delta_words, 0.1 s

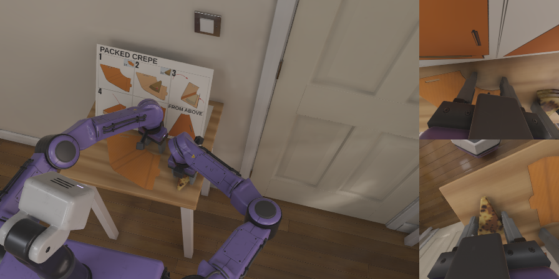R -46 1257 615, 0 100 1, -91 0 41, 55. L -158 1260 743, 0 100 0, 85 0 -53, 53. Base. Camera 1272, 3 85 52, 100 -3 0

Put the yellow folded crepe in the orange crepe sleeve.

R away 1 tipaway 0 close 3 L down 2 away 1 tipaway 0 open 1 B500500500
